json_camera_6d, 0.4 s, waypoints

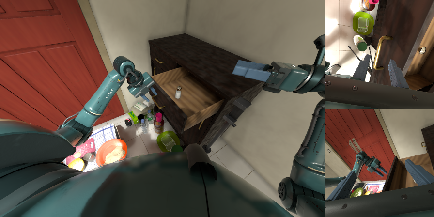R 231 -124 325, -83 -38 42, 56 -44 71, 110. L -61 -64 567, 38 42 82, 78 -63 -4, 42. Camera 504, 0 -65 -76
{"right": {"position": [0.231, -0.124, 0.325], "rotation": [0.084, -0.818, -0.570, 0.557, -0.435, 0.707], "gripper": 0.110}, "left": {"position": [-0.061, -0.064, 0.567], "rotation": [-0.502, -0.653, 0.567, 0.776, -0.629, -0.038], "gripper": 0.042}}

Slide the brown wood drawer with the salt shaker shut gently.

{"right": {"position": [0.231, -0.124, 0.325], "rotation": [0.084, -0.818, -0.570, 0.557, -0.435, 0.707], "gripper": 0.110}, "left": {"position": [-0.056, -0.055, 0.583], "rotation": [-0.502, -0.656, 0.564, 0.776, -0.629, -0.041], "gripper": 0.025}}
